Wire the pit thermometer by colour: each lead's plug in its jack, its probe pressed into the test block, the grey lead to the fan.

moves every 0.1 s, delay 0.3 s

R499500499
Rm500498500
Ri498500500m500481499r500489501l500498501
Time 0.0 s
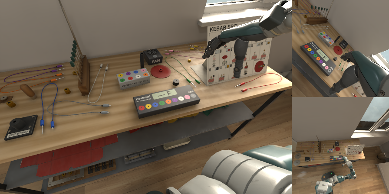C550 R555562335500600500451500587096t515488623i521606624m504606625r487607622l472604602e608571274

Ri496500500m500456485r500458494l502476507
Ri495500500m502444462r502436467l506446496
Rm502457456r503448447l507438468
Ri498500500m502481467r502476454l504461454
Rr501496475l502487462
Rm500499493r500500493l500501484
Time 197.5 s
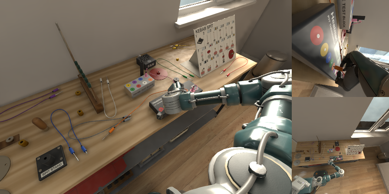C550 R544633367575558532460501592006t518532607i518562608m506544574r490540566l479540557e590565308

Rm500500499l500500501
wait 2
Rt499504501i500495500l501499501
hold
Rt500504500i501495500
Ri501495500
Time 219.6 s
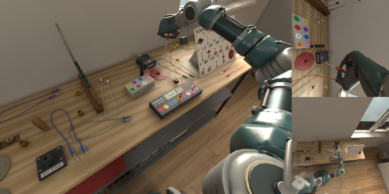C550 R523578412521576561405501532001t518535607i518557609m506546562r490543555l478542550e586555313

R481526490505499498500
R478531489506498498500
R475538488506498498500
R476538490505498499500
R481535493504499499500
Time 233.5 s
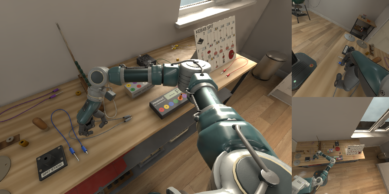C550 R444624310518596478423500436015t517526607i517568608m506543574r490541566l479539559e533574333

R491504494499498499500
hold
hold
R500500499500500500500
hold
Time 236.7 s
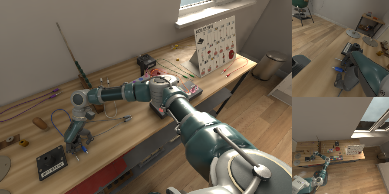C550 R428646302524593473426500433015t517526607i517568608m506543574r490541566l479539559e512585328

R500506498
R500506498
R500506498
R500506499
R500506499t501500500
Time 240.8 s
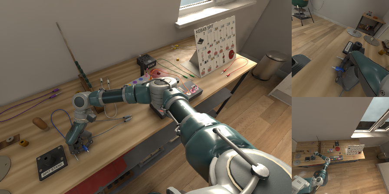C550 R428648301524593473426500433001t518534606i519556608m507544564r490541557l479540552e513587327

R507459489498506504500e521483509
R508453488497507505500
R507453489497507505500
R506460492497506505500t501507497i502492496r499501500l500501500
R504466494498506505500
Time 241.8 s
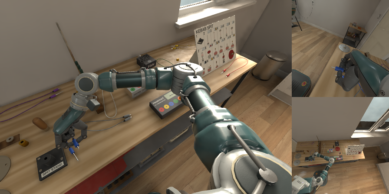C550 R433613294506594465416485447001t518534606i519556608m507544563r490543556l478542551e531576333

R503467495498506506500
R503467496498507505500
R502467496499507505500
R502467497499507506500
R502467497498507506500e515486500
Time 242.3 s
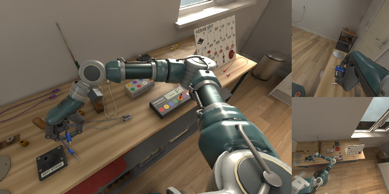C550 R435597292493592462413476457001t518534606i519556608m507544563r490543556l478542551e538570334

R502467498498507506500e513487499
R501467498499507506500e512487499
R501467498499507507500e511488498
R501467498499508507500
R501466498499508507500
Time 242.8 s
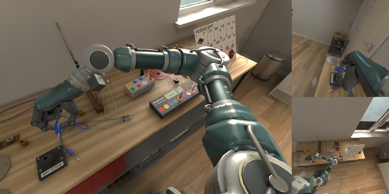C550 R436580291480590461411466469001t518534606i519556608m507544563r490543556l478542551e545563333

R501466498500508506500
R500466498500508506500
R500467497500507506500
R500467498500507507500
R500467498500507507500e510483497
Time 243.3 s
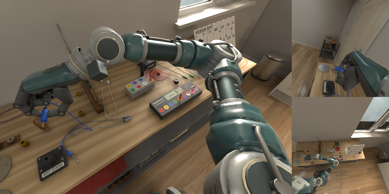C550 R436563291463586464412455482001t518534606i519556608m507544563r490543556l478542551e551556333

R500466498500508506500
R500466497500508506500
R499466497501508506500
R499467498501507506500
R499467498501507506500
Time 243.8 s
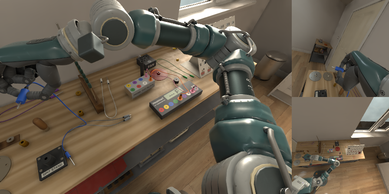C550 R435547291451581469416446492001t518534606i519556608m507544563r490543556l478542551e553548331

R499467498501507506500
R499467497501507506500
R498466497501507506500e501481495
R498467497501508506500
R498467496502508506500
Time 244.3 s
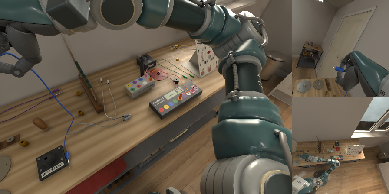C550 R435530291439576478422438502001t518534606i519556608m507544563r490543556l478542551e554540330

R498467497502507506500
R497467497502507506500
R497467498501507505500
R498467496502507505500
R498467497502507505500
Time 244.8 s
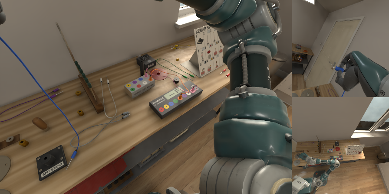C550 R434513290430570488429430510001t518534606i519556608m507544563r490543556l478542551e553530328

R498468497502507506500e496483494
R497468497502507506500e496482493
R497465497503507506500e494480492
R496458496503509506500
R496455496503510507500
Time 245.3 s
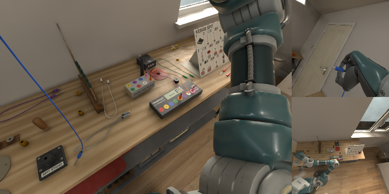C550 R432497290423563498437424516001t518534606i519556608m507544563r490543556l478542551e549521326

R497458496503509507500
R498465497503508506500t501508496i501492496m500501500
R498472497503506504500t502510495i502491495
R498479497502505503500t502511494i502489494e497487491
R498485497501503502500t502513493i503488493
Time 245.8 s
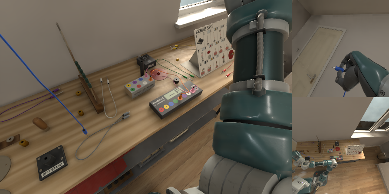C550 R431477290417554513449417521001t518534606i519556608m507544563r490543556l478542551e544510321

R499491498501502502500t501508496i502492496m500500499r500501499l500500499
Rt500506497i501494497
hold
hold
hold
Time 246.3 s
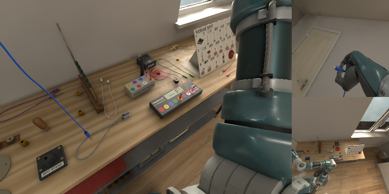C550 R430466290416549521455413522001t519534606i519556608m507545563r490543556l478542551e542504318

hold
hold
R499500497
hold
hold
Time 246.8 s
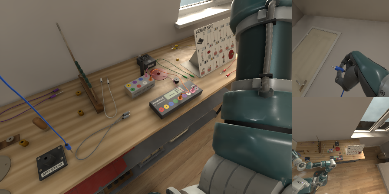C550 R430466290415549521455413522002t519534606i519556608m507545562r490544555l478542550e542504318

hold
hold
hold
hold
hold
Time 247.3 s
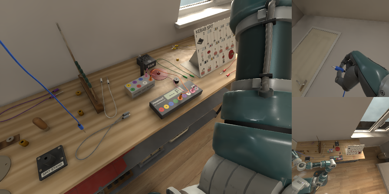C550 R430466290415549521455413521002t519534606i519556608m507545562r490544555l478542550e541504318

hold
hold
hold
hold
hold
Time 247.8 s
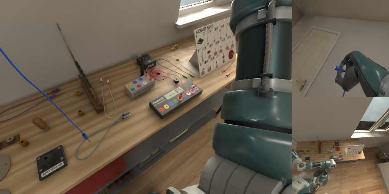C550 R430466290415549521455413521002t519534606i519556608m507545562r490544555l478542550e541504318

hold
hold
hold
hold
hold
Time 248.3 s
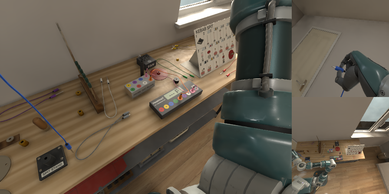C550 R430466290415549521455413522002t519534606i519556608m507545562r490544555l478542550e541504318

hold
hold
hold
hold
hold
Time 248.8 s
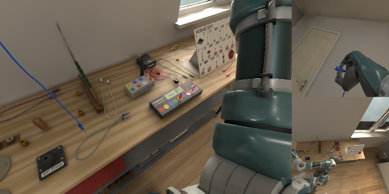C550 R430466290415549521455413522002t519534606i519556608m507545562r490544555l478542550e541504318

hold
hold
hold
hold
hold
